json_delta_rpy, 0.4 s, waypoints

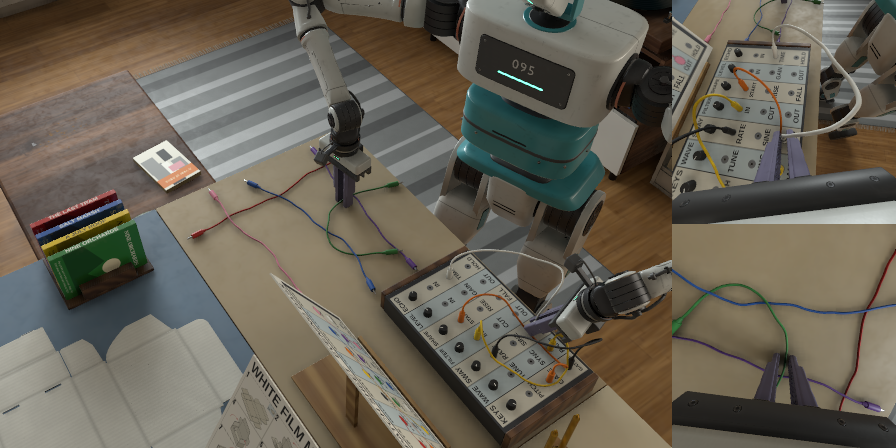R 318 -305 12, 0 0 -100, -16 -99 0, 17. L 409 245 75, -2 -50 -87, -100 4 0, 11. Base. Camera 1319 452 1325, -53 -41 -75, -62 79 0

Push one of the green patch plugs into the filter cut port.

{"right": {"position": {"x": 0.0, "y": -0.1, "z": -3.0}, "rotation": {"roll": 0.1, "pitch": -0.1, "yaw": 0.0}, "grip": 0.00}, "left": {"position": {"x": 0.1, "y": -0.1, "z": -1.0}, "rotation": {"roll": 0.0, "pitch": 0.1, "yaw": 0.0}, "grip": 0.00}, "base": {"forward": -0.1, "left": 0.0, "turn_left": 0.0}}
